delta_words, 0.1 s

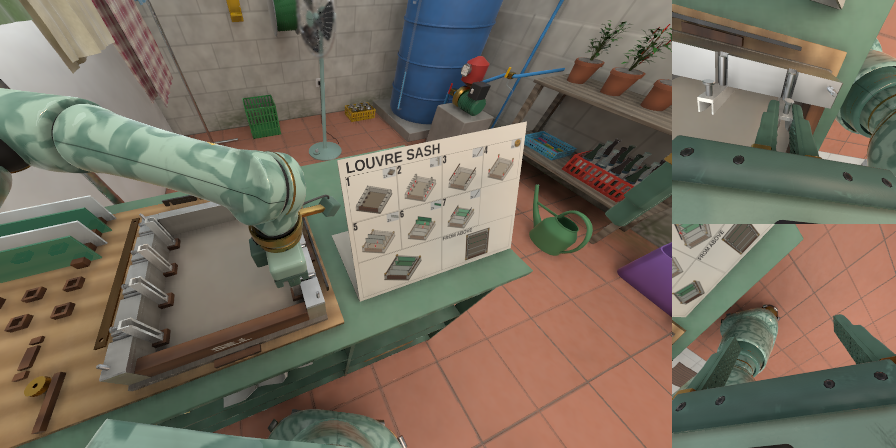R 388 187 168, 1 100 -1, 99 -1 -10, 110. L -79 374 193, 1 100 0, 34 0 -94, 14. Base. Head 5 50. Camera 1246, 0 77 64, 100 0 0

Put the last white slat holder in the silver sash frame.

R right 0 L right 1 down 4 tipaway 0 close 14 B500500500
